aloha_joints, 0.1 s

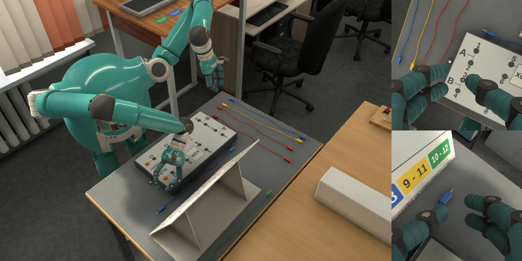R joints 137 0 -115 70 -80 94 27, 491 47 81, 43 -63 -65, -57 -75 35, 16, tips 0 -17 145, 12 16 146, -12 16 146. L joints 55 135 -9 126 -55 95 -18, 300 391 287, 9 26 -96, 63 -77 -15, 17, tips 0 18 146, 12 -16 147, -12 -16 147. Torso joints 432. Base. Camera 1216 -145 1109, -64 30 -71, 47 88 -5
[0.964, 2.363, -0.158, 2.194, -0.964, 1.652, -0.318, 0.13, 0.000, 0.018, 0.146, 0.012, -0.016, 0.147, -0.012, -0.016, 0.147, 2.399, -0.004, -2.007, 1.227, -1.400, 1.647, 0.466, 0.13, 0.000, -0.017, 0.145, 0.012, 0.016, 0.146, -0.012, 0.016, 0.146, 0.432, 0.000, 0.000, 0.000]

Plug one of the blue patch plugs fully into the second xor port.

[0.970, 2.346, -0.153, 2.214, -0.986, 1.668, -0.247, 0.13, 0.000, 0.017, 0.146, 0.012, -0.016, 0.147, -0.012, -0.016, 0.147, 2.366, -0.051, -2.034, 1.182, -1.419, 1.645, 0.467, 0.13, 0.000, -0.017, 0.145, 0.012, 0.016, 0.146, -0.012, 0.016, 0.146, 0.432, 0.000, 0.000, 0.000]
